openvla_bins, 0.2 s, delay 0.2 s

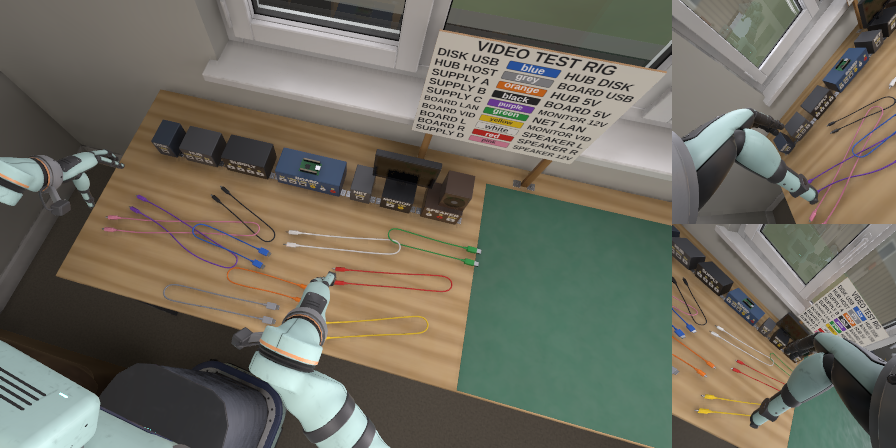R -36 145 671, 1 38 93, 37 -86 35, 81, tips 13 -10 103, 18 89 104, 3 90 105. L -478 -83 790, 1 38 92, -37 86 -35, 81, tips 13 10 103, 18 -89 104, 3 -90 105. Base. Camera 1792, -1 -38 -93

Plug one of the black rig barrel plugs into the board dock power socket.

128 133 141 128 128 128 255 128 128 128 128 128 128 128 128 128 129 132 141 128 128 128 255 128 128 128 128 128 128 128 128 128 128 128 128
